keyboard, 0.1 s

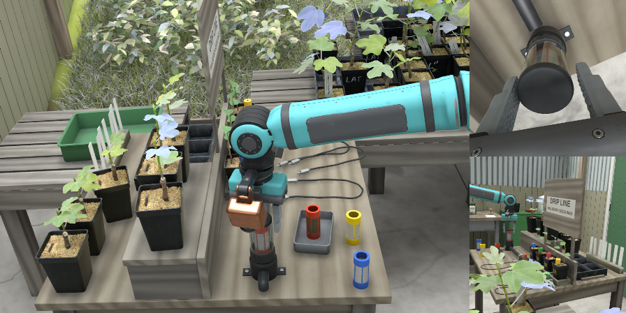R -12 753 952, 0 100 1, 95 0 -30, 58. Camera 893, -5 52 85, 100 9 0

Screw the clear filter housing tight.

> q7
